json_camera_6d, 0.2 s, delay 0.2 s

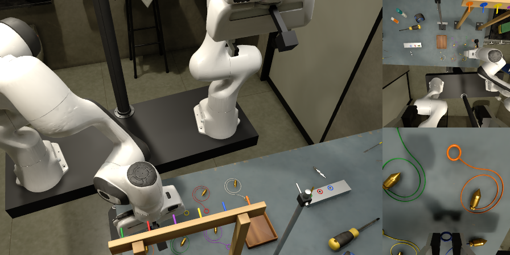R -115 295 995, 1 66 75, -92 30 -25, 16. L 127 -161 649, -1 68 73, -95 22 -22, 80. Camera 970, 0 -66 -75
{"right": {"position": [-0.115, 0.295, 0.995], "rotation": [0.391, 0.692, -0.607, -0.920, 0.299, -0.252], "gripper": 0.016}, "left": {"position": [0.127, -0.161, 0.649], "rotation": [0.312, 0.698, -0.644, -0.950, 0.222, -0.219], "gripper": 0.080}}

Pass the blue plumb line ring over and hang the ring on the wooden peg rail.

{"right": {"position": [-0.128, 0.241, 0.938], "rotation": [0.406, 0.696, -0.593, -0.906, 0.389, -0.164], "gripper": 0.010}, "left": {"position": [0.100, -0.134, 0.672], "rotation": [0.155, 0.638, -0.754, -0.986, 0.050, -0.161], "gripper": 0.066}}
